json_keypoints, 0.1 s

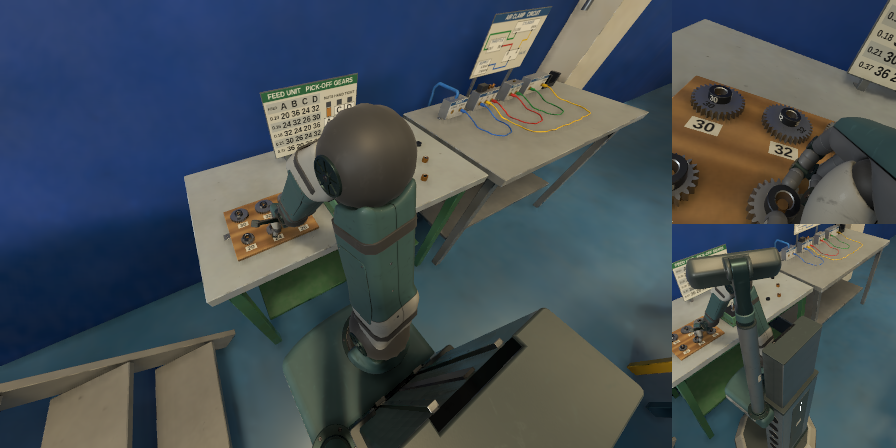R 508 69 860, 12 32 -94, 94 -34 0, 12, tips 18 28 106, 18 65 108, 6 44 69. Base. Camera 4 133 1462, 53 -33 -78, -53 -85 0
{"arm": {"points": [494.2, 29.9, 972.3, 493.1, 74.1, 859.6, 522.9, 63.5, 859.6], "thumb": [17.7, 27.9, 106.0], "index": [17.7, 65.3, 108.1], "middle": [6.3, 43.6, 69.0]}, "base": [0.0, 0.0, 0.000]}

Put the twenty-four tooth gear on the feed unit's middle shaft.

{"arm": {"points": [500.2, 38.6, 976.0, 498.0, 70.8, 860.0, 517.4, 66.1, 860.1], "thumb": [18.1, 36.5, 102.5], "index": [19.8, 53.4, 102.6], "middle": [6.3, 43.6, 66.0]}}
